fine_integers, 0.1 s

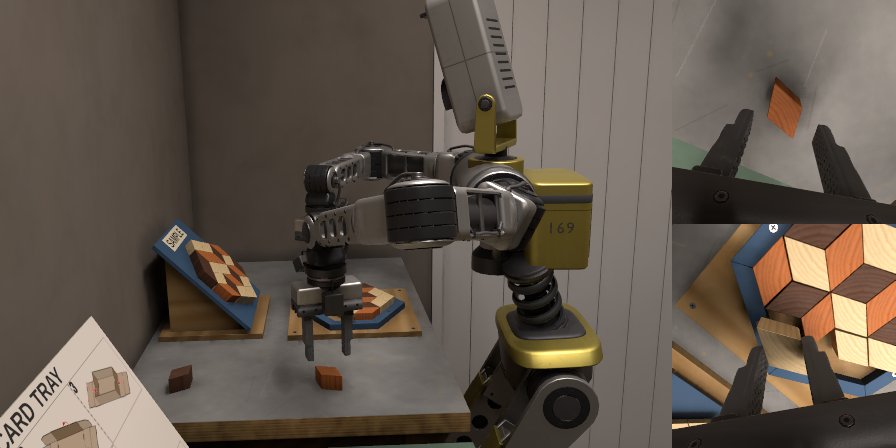R 389 -135 89, 0 0 -100, -91 41 0, 32. L 346 233 66, 0 0 -100, -93 -37 0, 54. Base. Camera 240 1313 538, 8 -97 -23, -100 -8 -2
38878,-13542,8890,-17070,26345,55,3153,34603,23304,6599,26019,-17591,41,5353,0,0,0

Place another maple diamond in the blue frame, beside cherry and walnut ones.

38865,-13642,8490,-17068,26342,71,2855,34589,23203,6499,26034,-17583,36,5353,-3,2,0
